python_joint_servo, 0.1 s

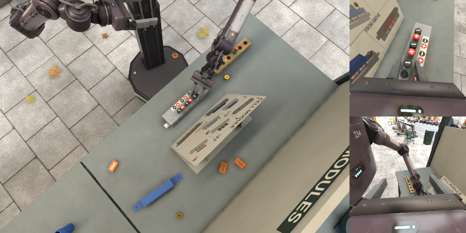R joints 0 61 31 144 -63 43 -112, 306 -103 1369, 3 95 -32, 99 3 16, 110. L joints 52 37 -102 84 -6 -5 -120, 501 19 893, 38 -62 -68, -85 -52 0, 34. Torso joints 914. Base. Camera 808 -242 1976, -23 11 -97, 43 90 0
right.servo_j([0.007, 1.059, 0.536, 2.516, -1.106, 0.748, -1.947])
right.gripper.move(0.110)
left.servo_j([0.915, 0.646, -1.782, 1.464, -0.105, -0.094, -2.094])
left.gripper.move(0.034)
torso.move(0.914)
base.move(0.000, 0.000, 0.000)

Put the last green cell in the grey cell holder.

left.servo_j([0.931, 0.673, -1.776, 1.510, -0.122, -0.110, -2.087])
